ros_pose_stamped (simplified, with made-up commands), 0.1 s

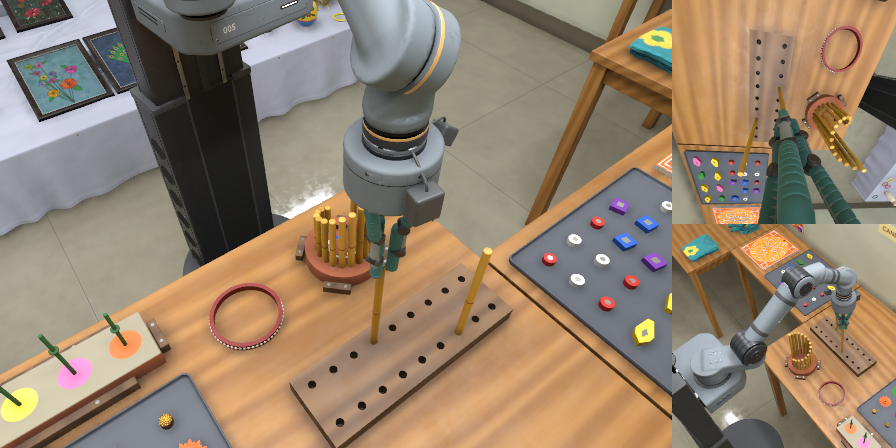R 633 -131 241, 1 -1 -100, -71 -70 0, 11. Base. Camera 879 -428 752, -49 44 -75, 67 74 -1
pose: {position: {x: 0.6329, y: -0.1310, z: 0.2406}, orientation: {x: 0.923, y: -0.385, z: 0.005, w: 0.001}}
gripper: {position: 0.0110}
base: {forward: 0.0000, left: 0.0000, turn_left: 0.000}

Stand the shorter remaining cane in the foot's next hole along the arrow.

pose: {position: {x: 0.6325, y: -0.1314, z: 0.2416}, orientation: {x: 0.923, y: -0.385, z: 0.005, w: 0.001}}
gripper: {position: 0.0078}
